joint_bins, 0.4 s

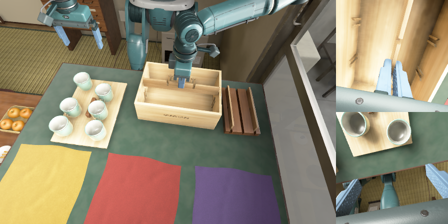R joints 88 58 -101 126 -98 80 -112, 357 -216 928, 0 0 -100, 0 -100 0, 110. L joints 78 37 -98 102 -104 78 -23, 433 138 861, 1 1 -100, 100 -2 1, 5. Torso joints 424. Base. Camera 847 132 1342, -52 -5 -85, -12 99 2

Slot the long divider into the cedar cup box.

128 128 128 128 128 128 128 255 120 125 125 121 121 121 127 1 128 128 128 128
